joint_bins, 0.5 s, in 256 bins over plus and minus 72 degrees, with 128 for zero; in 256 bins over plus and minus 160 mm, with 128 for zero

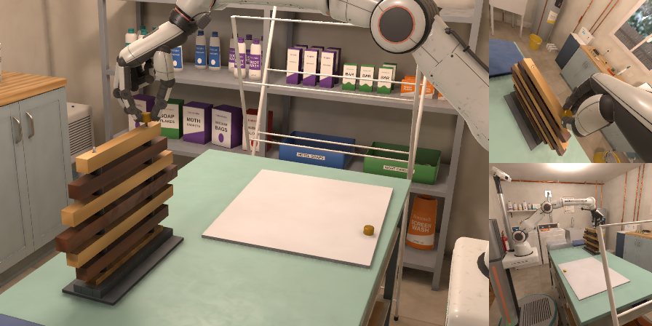R joints 10 43 48 5 71 -63, 842 -44 321, 0 0 -100, 89 45 0, 14, tips 22 47 177, 33 83 178, 9 83 178, -15 61 80, -31 59 72. Torso joints 575. Base. Camera 221 1047 664, 32 -88 -34, -94 -35 2

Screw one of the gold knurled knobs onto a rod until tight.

127 127 132 128 123 132 1 127 128 128 128 128 128 128 128 128 128 128 128 128 128 128 128 128 128 128
